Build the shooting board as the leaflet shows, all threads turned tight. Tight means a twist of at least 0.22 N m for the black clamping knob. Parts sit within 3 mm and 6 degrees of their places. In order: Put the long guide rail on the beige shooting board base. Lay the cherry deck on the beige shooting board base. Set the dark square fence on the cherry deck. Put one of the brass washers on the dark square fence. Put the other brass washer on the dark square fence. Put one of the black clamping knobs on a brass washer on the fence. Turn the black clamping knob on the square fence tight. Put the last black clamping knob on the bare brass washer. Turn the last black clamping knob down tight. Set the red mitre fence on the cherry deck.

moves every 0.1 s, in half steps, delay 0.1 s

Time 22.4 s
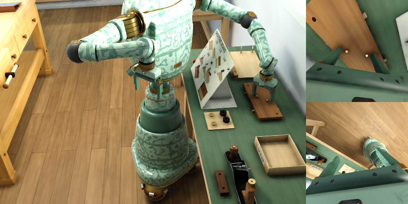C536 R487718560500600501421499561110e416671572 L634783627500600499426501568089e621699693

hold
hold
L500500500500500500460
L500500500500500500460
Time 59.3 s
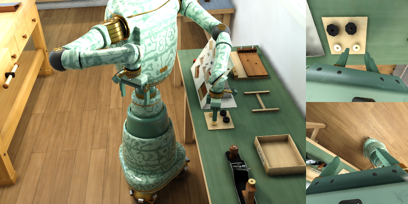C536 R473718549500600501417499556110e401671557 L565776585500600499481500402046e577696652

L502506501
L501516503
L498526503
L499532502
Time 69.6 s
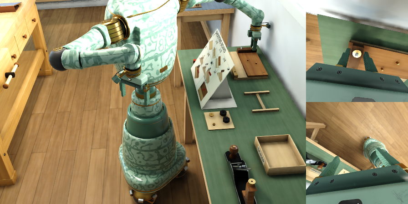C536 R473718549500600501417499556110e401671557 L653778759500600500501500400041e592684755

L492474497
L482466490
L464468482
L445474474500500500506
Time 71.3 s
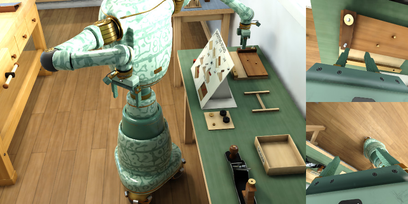C536 R462718546500600501418499557110e393671556 L631768747500600500500500400047e574674765

B489481496
B495491499
hold
hold
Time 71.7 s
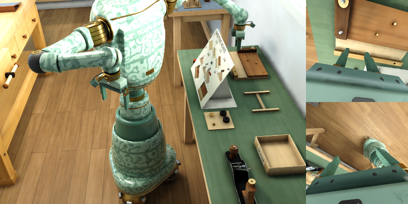C536 R454718544500600501419500558110e382671554 L624768744500600500499500400047e565674761

hold
hold
L504494486500502500500
L517490470500506500500
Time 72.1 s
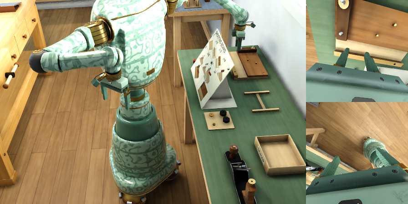C536 R454718544500600501419499558110e382671554 L624768744500600500499500400047e566674761

L530484448498510499500
L537476426498512499500
L541472412500514500500
L543470406500516500500
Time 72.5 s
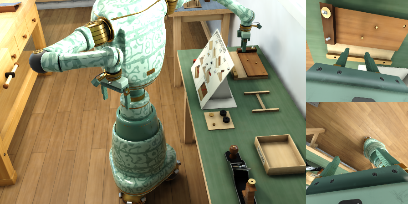C536 R454718545500600501419499558110e382671554 L631764731500600499491499400047e570676757

L540470402500516500500
L537470400500516500500
L533470399500516500500
L528470399501516498500
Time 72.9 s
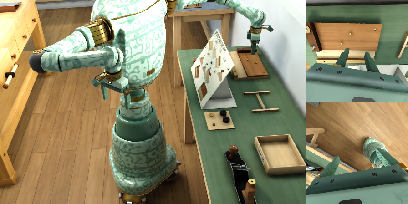C536 R454718544500600501419499558110e382671554 L641757706500600499477499403047e581680742

L524470398501516498500e532498433
L518470399500516500500
L512470398500516500500
L504472395500518500500
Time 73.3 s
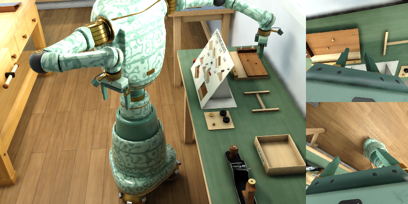C536 R454718544500600501419499558110e382671554 L645750683500600500465500406047e588680726

L497470395498516499500
L489470397498516499500
L480470399500516500500
L472470400500516500500
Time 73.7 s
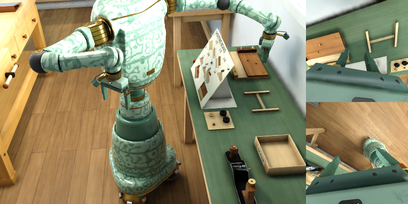C536 R454718544500600501419499558110e382671554 L643744663500600499455500411047e590679715

L463470404500516500500
L455470408500516500500
L446470412498516499500e501480455
L438470416498516499500
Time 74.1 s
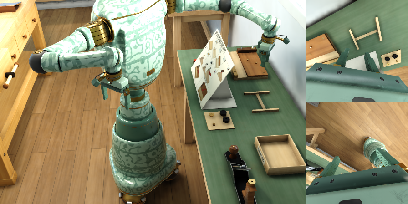C536 R454718544500600501419499558110e382671554 L633737640501600499443500418047e591676700

L431470423500516500500
L425470429500516500500
L420468433500516500500
L416468438499518502500
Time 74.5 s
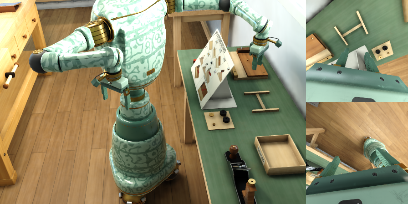C536 R454718544500600501419499558110e382671554 L616730623501600500433501426047e590672692

L413470443499518502500
L413472447500516500500
L408478451500516500500
L409488457499516502500
